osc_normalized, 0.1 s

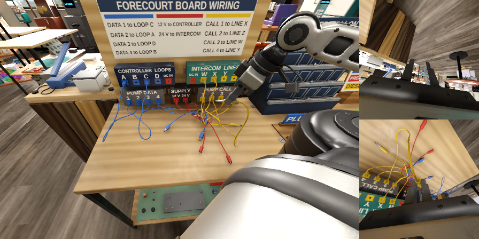R 271 -406 232, 38 10 -92, -27 96 0, 12. L 445 329 242, 65 0 -76, 0 100 0, 27. Base. Head -40 43. Camera 104 -53 472, 56 -47 -68, -64 -77 0

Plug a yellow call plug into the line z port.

[-0.032, -0.128, 0.008, 0.003, -0.012, -0.111, 1.00, 0.000, 0.000, 0.000, 0.000, 0.000, 0.000, 0.51, 0.000, 0.000, 0.000, 0.000, 0.000]
